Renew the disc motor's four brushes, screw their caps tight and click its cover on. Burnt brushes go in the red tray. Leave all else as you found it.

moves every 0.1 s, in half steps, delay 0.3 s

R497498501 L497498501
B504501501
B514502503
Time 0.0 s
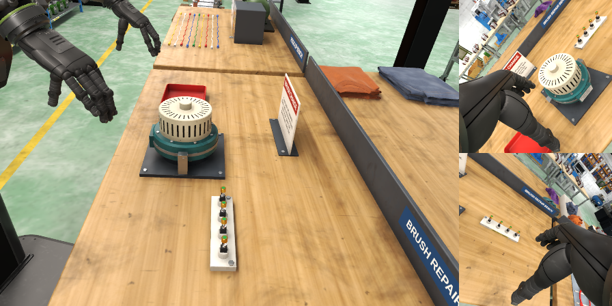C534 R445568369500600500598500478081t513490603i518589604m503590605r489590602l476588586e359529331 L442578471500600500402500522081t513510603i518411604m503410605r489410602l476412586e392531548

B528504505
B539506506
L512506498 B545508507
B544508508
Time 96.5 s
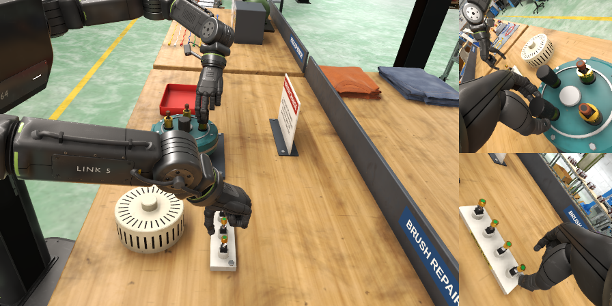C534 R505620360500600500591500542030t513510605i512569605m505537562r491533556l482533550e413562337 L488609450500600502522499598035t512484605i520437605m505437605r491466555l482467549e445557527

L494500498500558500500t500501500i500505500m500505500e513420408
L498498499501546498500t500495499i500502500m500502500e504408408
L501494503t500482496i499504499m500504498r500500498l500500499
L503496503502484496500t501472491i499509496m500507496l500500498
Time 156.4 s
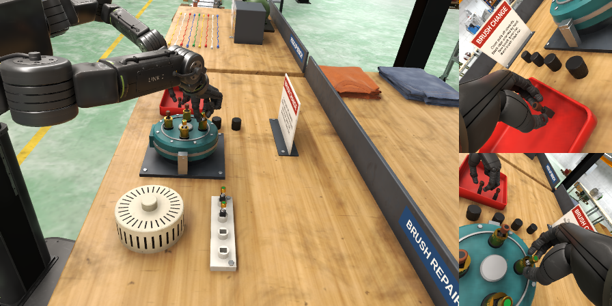C534 R488612449499600506553496585019t512524604i520555605m505555605r492534555l482534549e431562368 L465632513505600498407505535020t512477604i520444605m505444605r492466555l482467550e384573569

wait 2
R496478498 L496478498
R497456497500502500500e497472501 L496454498
R500438485500508500500 L498416495
R505436467500516500500 L498388488
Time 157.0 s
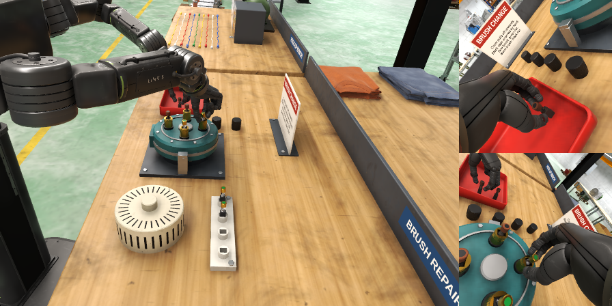C534 R488612449499600506553496585019t512524604i520555605m505555605r492534556l482533550e431562368 L465632513505600498407505535020t512477604i520444605m505444605r492466555l482467550e384573569

R513452432500534500500 L497370471
R521472398498550499500 L499368445501500503500
R529490369497564501500e464460435 L499386413
R532496355497572501500e461458438 L498408384
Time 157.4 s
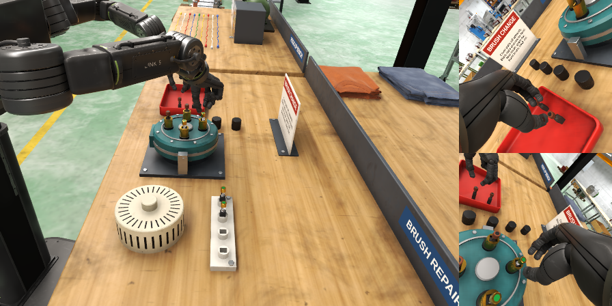C534 R489602446499600506557496582019t512524604i520555605m505555605r492534556l482533550e430557367 L465619512505600498406506535020t512477604i520444605m505444605r492466555l482467550e383573570

R533498349497576501500e462462445 L498442365501500503500
R533498349497576501500e464468452 L499466352501500503500
R534498347496576500500 L499484348501500503500
R534502347496578500500 L498494343501502503500
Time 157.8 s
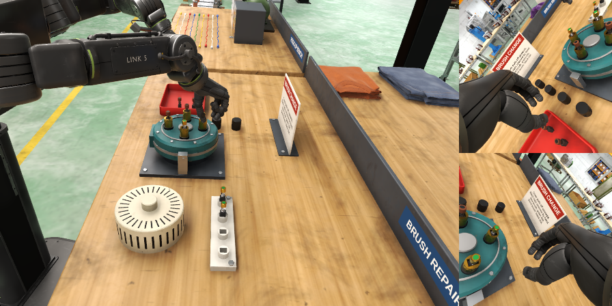C534 R494601425501600504583497556019t512524604i520555605m505555605r492534556l482533550e424550356 L465600498504600499406504535020t512477604i520444605m505444605r492466555l482467550e394568568

R532518357495582502500 L498498345e635434385
R527538373497584503500 L497500347499502502500e620434374
R520570406497582503500 L497502367499500502500e594436379
R511592437497578503500 L497508393e566444393
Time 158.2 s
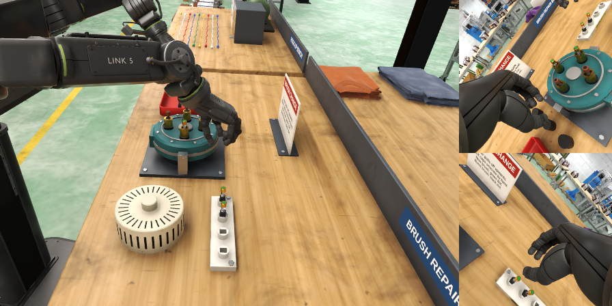C534 R500601400501600502599498515019t512524604i520555605m505555605r492534556l482533550e419546349 L465598473502600500406502535020t512477604i520444605m505444605r492466555l482467550e418556557

R504590469497562501500 L498518432499500502500e538458425
R500572489497544501500 L498528464e522480453
R498542499498524499500 L498522488
L497514497
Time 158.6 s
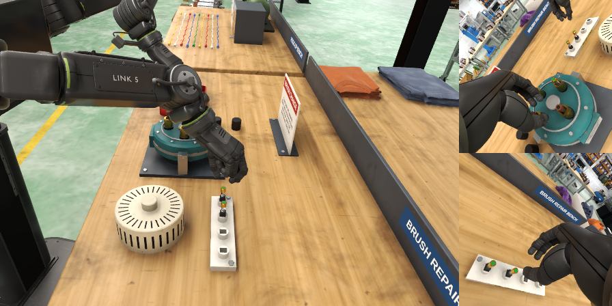C534 R504612384500600501595501469019t512524604i520555605m505555605r492534556l482533550e419548349 L465598451500600500406500535020t512477604i520444605m505444605r492466555l482467550e436545537

hold
hold
hold
hold
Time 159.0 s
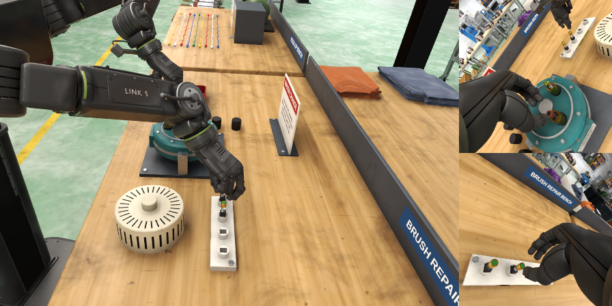C534 R504620384500600501590500456019t512524604i520555605m505555605r492534556l482533550e423552352 L465602448500600500406500535020t512477604i520444605m505444605r492466555l482467550e439542531

hold
hold
R498500504 L498498504
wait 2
L497500501
hold
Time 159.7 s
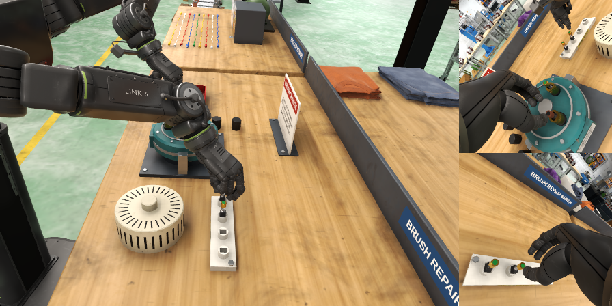C534 R504620384500600500590500456019t512524604i520555605m505555605r492534556l482533550e423552353 L465602448500600500407500536020t512477604i520444605m505444605r492466555l482467550e439542531

hold
R494512498 L494512500
R493526497 L491526501
R493540497 L491540501
R496542498 L496544500
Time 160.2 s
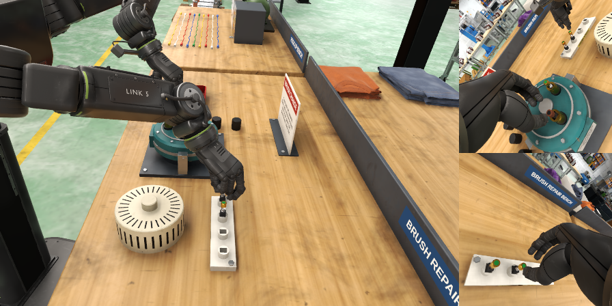C534 R504620384500600500590500456019t512524604i520555605m505555605r492534556l482533550e423552353 L465602449500600500407500536020t512477604i520444605m505444605r492466555l482467550e438543532

R498538499 L498538499
R498530499t500502500i500497500m500498500 L498530499t500498500i500503500m500503500
R498518499t500504500i500495500m500496500 Lt500496500i500505500m500505500
Rt500504500i500495500e505500509 L496508500m500505500
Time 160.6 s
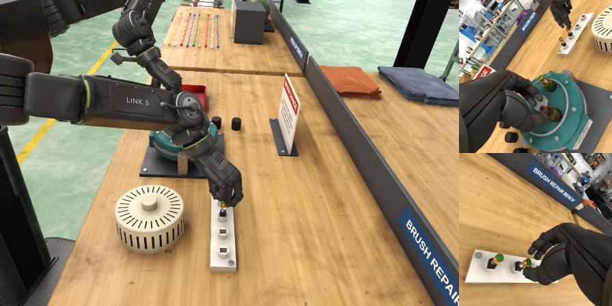C534 R503625384500600500590500456019t512524604i520555605m505555605r492534556l482533550e423555353 L465608449500600500407500536020t512477604i520444605m505444605r492466555l482467550e440545531

Rt500504500i500495500m500496500 Lt500497500i500505500m500505500
Rt500504500i500496500m500496500 Lt500497500i500504500m500504500
Rt500502500i500499500m500498500 Lt500497500
Rt500504499i499497499m500499499r500500499l500500499 Lt500497501m500501500
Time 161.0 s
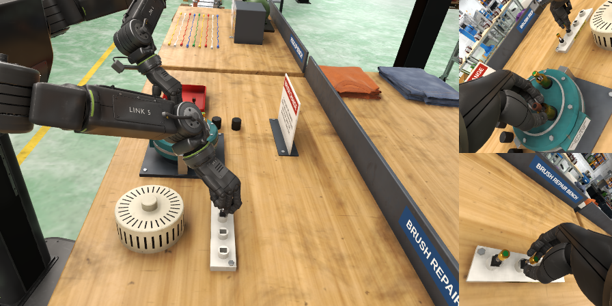C534 R504630384500600500590500456012t513527604i520551605m505552605r492534556l482533550e424557353 L465612449500600500407500536013t513474604i520448605m505448605r492466555l482467550e441548531

Rm500499499r500500497l500500498 Lt500499499i499502499m500502499l500500499
Lt500498499r500500498l500500498
Rm500499500l500500498 Lt500497499i499504500m500504499
Rr500500498l500500498 Li500503500r500500497l500500498
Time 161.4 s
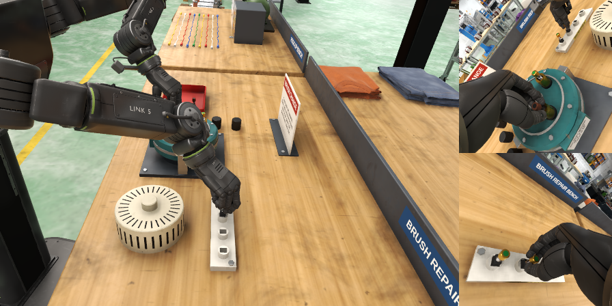C534 R504630384500600500590500456006t513530604i520548605m505549605r492534555l482533550e424556354 L465612449500600500407500536007t513471604i520452605m505451606r492466555l482467550e441548531

R496490500 L498490499l500500498
R496476500 L498476499
R496458498 L498460499t500497499r500499499l500499499
R498444499 L496448500t500496499m500503499e488470504
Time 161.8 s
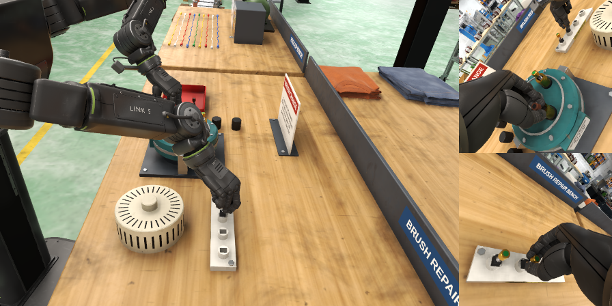C534 R504630384500600500590500456004t512531604i519547605m505549604r492534552l482533547e424556354 L465612449500600500407500536005t513470604i520454606m505452605r492466553l482467548e441548531

R497426501 L498436506e482466508
R497404503m500499500 L499426513e475464518
R490386513500492500500 L502430536
R481376529498482499500 L506448568t500498499m500502499
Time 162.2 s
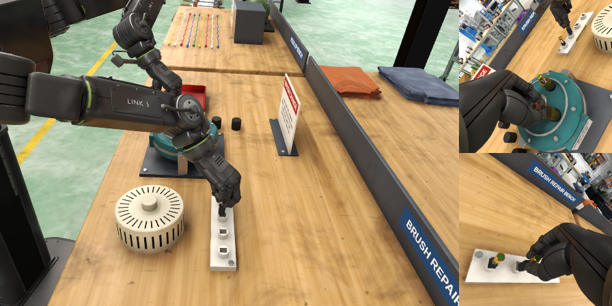C534 R504624384500600500590500456004t512531604i519547605m505549604r492534551l482533547e423554353 L465607449500600500407500535004t513470604i520454605m505453605r492466552l482466547e440545531

R469390548498470499500 L512470600499500497500t500499500
R460414564498460499500 L516486624
R454444574500454500500e483470493 L517496635t500497499
R453466576500452500500e487478495 L518500638t500497499
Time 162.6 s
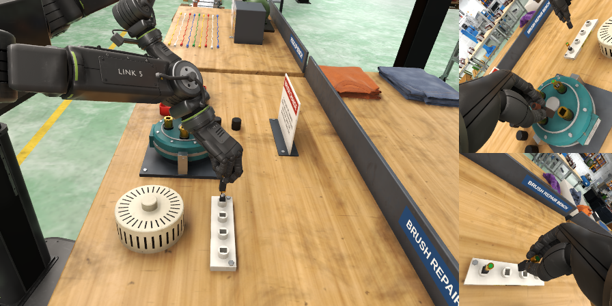C534 R503608385500600500591500459004t512531604i519547605m505548605r492534551l482533547e420545351 L465596453500600500407500536003t513470604i520454605m505454605r492466552l482466547e434541537

R453482576501452498500e491486496 L518500638501500498500t500498500m500501500r500500501
R453492576501452498500i500499500 L519500636l501501501
R451498575501452498500 L519500636
R451500577501452498500 L518500638501500498500
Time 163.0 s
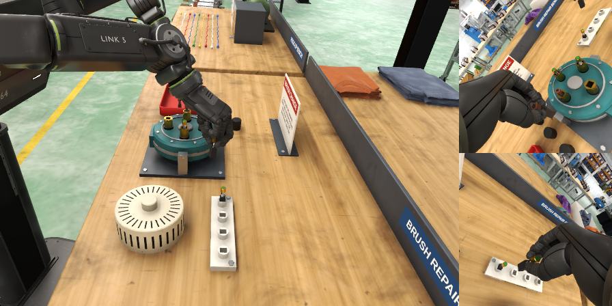C534 R497596395501600499598499479004t512531604i519547605m505548605r492534551l482533547e417539350 L468594472501600499407501536004t513470604i520455605m505454605r492466552l482466547e419550555

R451500577503452499500m500498499 L516510637t500499499
R451500577502452501500 L518522633500498496500
R451498575502452501500e507502509 L516546622r499500501
R452498573501452498500e510500513 L513576603l500500501e443546513
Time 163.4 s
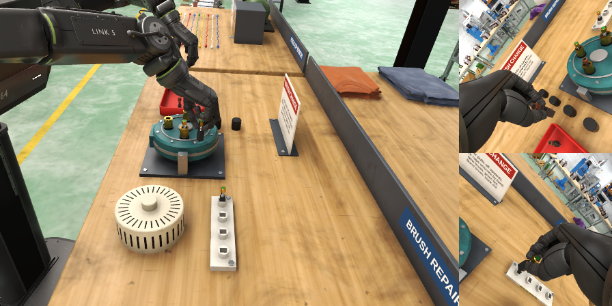C534 R488595410502600500599498510004t512531604i519547605m505548605r492534551l482533547e416539349 L472594498502600499407502536004t513470605i520455605m506454606r492466552l482467548e402562565

R453498576503452499500e511502515 L509600577501500498500e456538506
R453498576503452499500 L503616549t500498500
R451500575503452499500 L500610526501500498500t501497499
R451498575503452499500 L498590510r500500499l500500499
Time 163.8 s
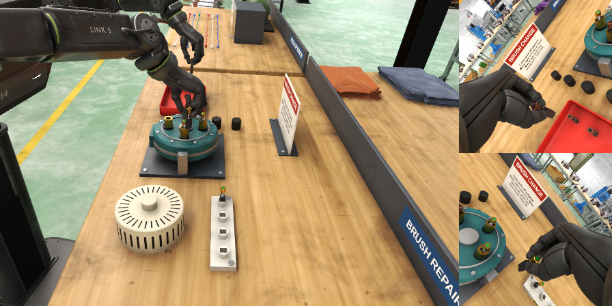C534 R480595423503600501593497537004t512531604i519547605m505548604r492534551l482533547e417539350 L475601519504600498406504535004t513471604i520455605m505454606r491466553l482467548e390571569

R452500573503452499500 L497560503t500498499
R452502573503452499500 L496530498501500498500t500499500
R459510563503452499500 Lt500496500m500502499
R467526549503452499500 Lt500496499r500500499
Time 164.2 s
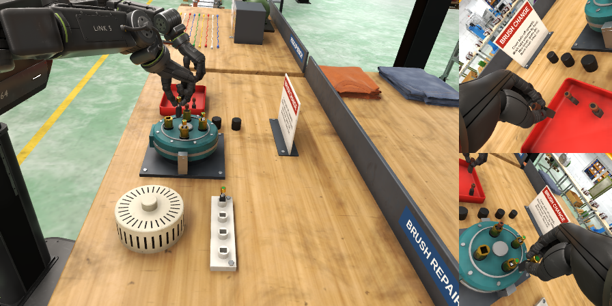C534 R473595436503600502579496561004t512531604i519547605m505548604r492534551l482533547e419540353 L476619526504600498407505535004t513470604i520455605m505454606r491466553l482467548e386574569

R479536530503458499500e519538512 Li500502500l500499499
R488540514503468499500 Lt500497499
R494532504500480500500 Lt500498499
R496518500500488500500 Lt500499500i499501499l501500501
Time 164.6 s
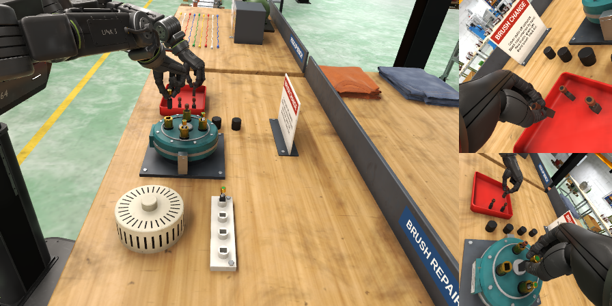C534 R466597447503600504559495580004t512531604i519547605m505548604r492534551l482533547e423544357 L476623526505600498407505535003t513470604i520455605m506454605r491466552l482467548e386574569

L496498498r500500501
hold
Lr500500501l500501501
Lm500501500
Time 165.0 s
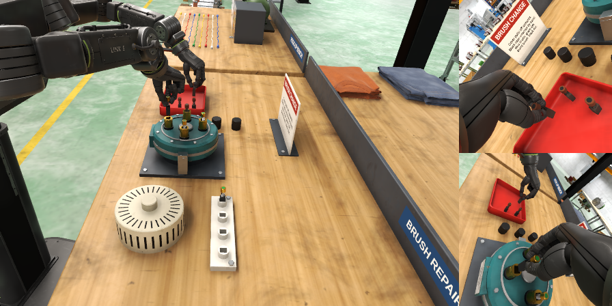C534 R465602449502600505547495588004t512531604i519547605m505548604r492534551l482533547e425549358 L476623526505600498407505535003t513470604i520455606m506454605r491466552l482466547e386574569

Lr500500501
Lt499499500
R497500497 L499498497
R498500495 L498498495
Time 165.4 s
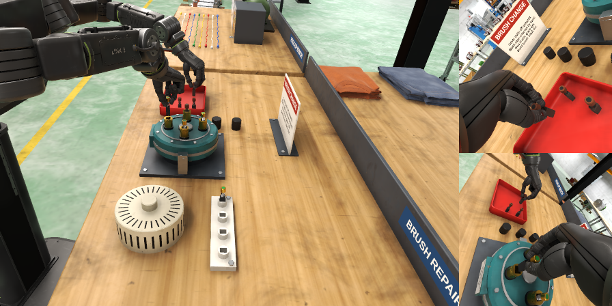C534 R465603449502600505546495589004t512531604i519547605m505548604r492534551l482533547e425549358 L476623526505600498407505535004t513471605i520455605m506454605r491466553l482467548e386574569

hold
L497498497
Lt500498499
Rt501502500
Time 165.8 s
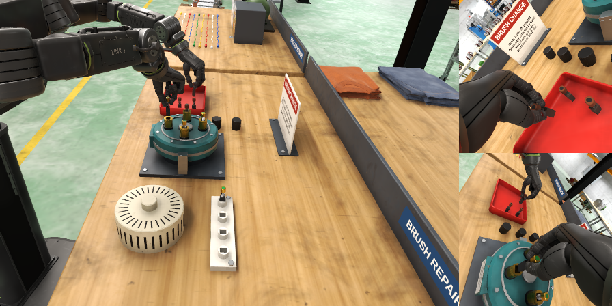C534 R465603449502600505546495589004t512531604i519547605m505548604r492534551l482533547e425549358 L476623526505600498407505535004t513471605i520455605m506454606r491466554l482467548e386574569

hold
R496498498500502500500
R496500498502508501500i500498499 L498500499
R496500498504512502500t500503499 L498504499
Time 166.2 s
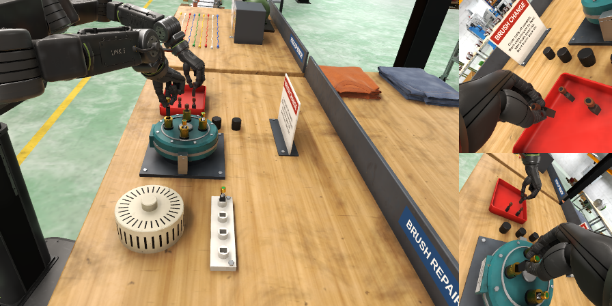C534 R465603448502600505546495589004t513531604i519547605m505548604r492534551l482533547e425549357 L476623525505600498407505535004t513471605i520455605m506454606r491466554l482467548e386574569

R496502498506518502500i500498500 L496508498
R496502498506518502500i500499500 L496510498
R496504498506514502500 L496510498
R498504499m500498499 L499510497e506492500
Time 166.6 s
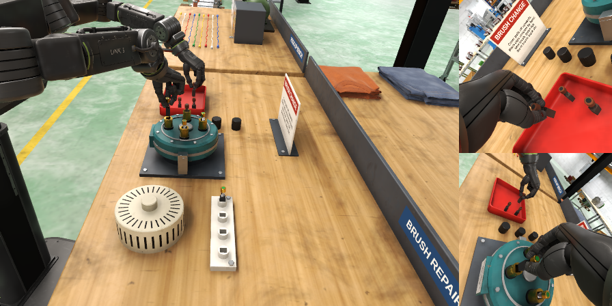C534 R465603448502600505549495587003t513531604i520546605m505548604r492534551l482533547e424549357 L476624525505600498407505535004t513471604i520455605m506454606r491466554l482467548e386574569

R498506499 L499510497e506490500
R498508499 L499510497
R496510498 L498510499
R496510498 L498510499
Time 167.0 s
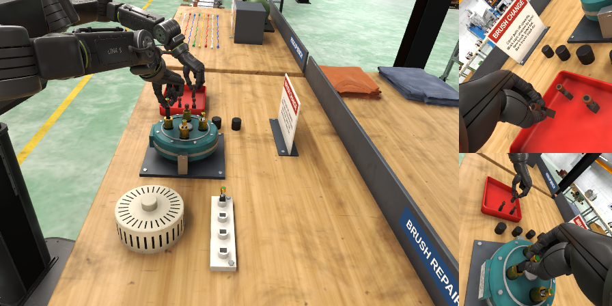C534 R465604449501600508556493582003t513531604i520546605m505548604r492534551l482533547e424548357 L476626525505600498407505535004t513471604i520455605m506454606r491466554l482467548e386574569

R496510498 L496510498
R496512498 L496510498
R496512498 L496510498
R496512498 L498510499
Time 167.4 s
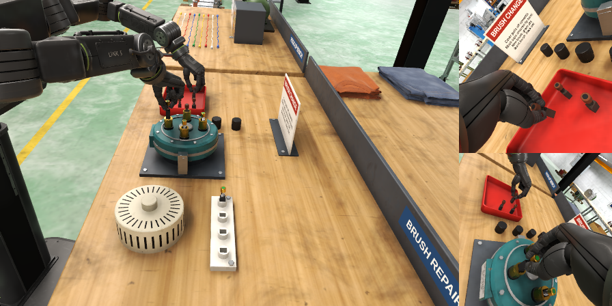C534 R465605449501600508556493582003t513531604i520546605m506547604r492534551l482533547e424549357 L476627525505600498407505535004t513471604i520455605m506454606r491466554l482467548e387573569

R498512499 L498510499
R498512499 L498510499
R498512499 L496510498
R496512498 L497510497t500499500
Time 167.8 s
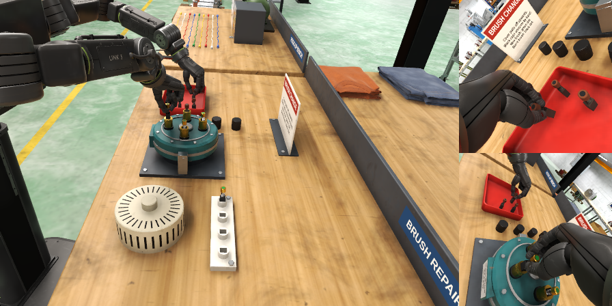C534 R465607449501600508556493582003t513531604i520546605m506547604r492534551l482533547e425550357 L476630525505600498407505535004t513471604i520455605m506454606r491466554l482467548e387573569

R496512498 Li501500500
R496510498t500502500m500499500e502500505 Lt500501500i500499500m500499500
Rt500501500 L498498499t500501500i500498500m500498500
R498502499t500499500i500501500m500501500 Lt500502500i499498500m500497500
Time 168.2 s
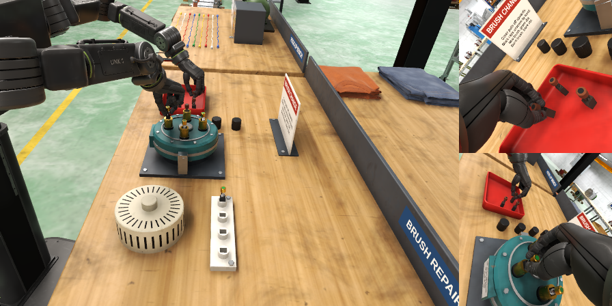C534 R465610449501600508556493582003t513531604i520546605m506547604r492534551l482533547e425552357 L476632525505600498407505535004t513471604i520455605m506454606r491466554l482467548e388573569

Rt500499500i500502500m500502500 Lt500503500i500496500m500496500
Rt500498500i500503500m500503500 Lt500506500i500492500m500491500r500500501l500500501
Rt500497500i500503500m500503500 Lt500504500i500492500
Rt500494500i500507500m500505500r500500501l500500501 Lm500495500r500500501
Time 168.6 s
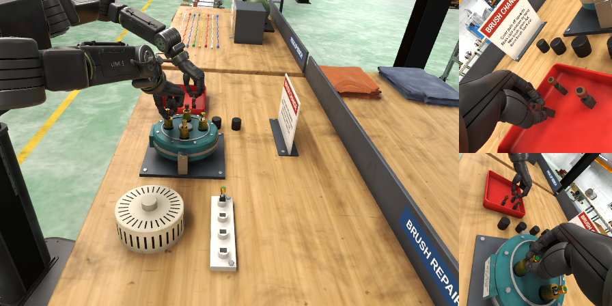C534 R465611449501600508556493582004t513530604i520546605m506548604r492534551l482533547e425551358 L476632525505600498407505535007t512472605i520453605m506453606r491466554l482467548e388573569

Rm500505501r500500502 Lr500500501
Ri500505500l500500501 Ll501500501
Rr500500502l500500501
Rt500499500l500500501
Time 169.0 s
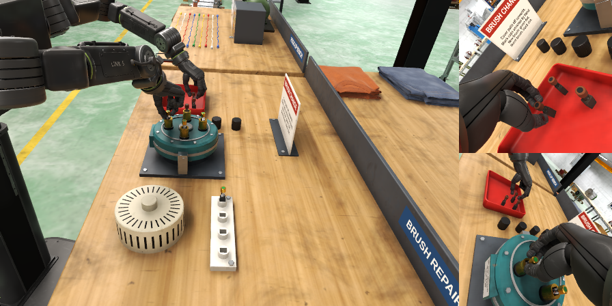C534 R465611449501600508556493582010t513528604i520549605m506551604r492534551l482533547e425551358 L476632525505600498407505535019t512477605i519446605m506445605r491466554l482467549e388573569

Rr500500502l500500501
Rl500500501
R496486498l500500501 L498484499
R497466497 L496462498
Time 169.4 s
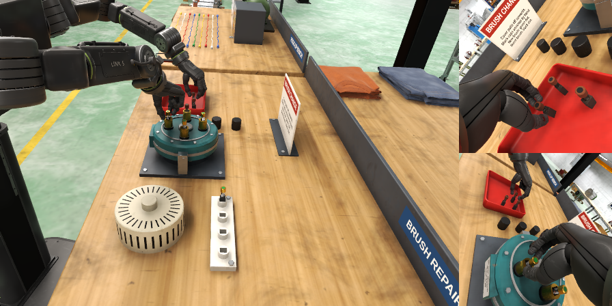C534 R465611449501600508556493582019t513524604i520555605m506555605r492534554l482533548e425551358 L476632525505600498407505535021t512477605i519444605m506444606r492466555l482467550e388573569

R502446490498502499500 L498428495
R511438479498504499500 L497396492
R530448454498510499500 L497374475
R551468424497516501500 L498364454
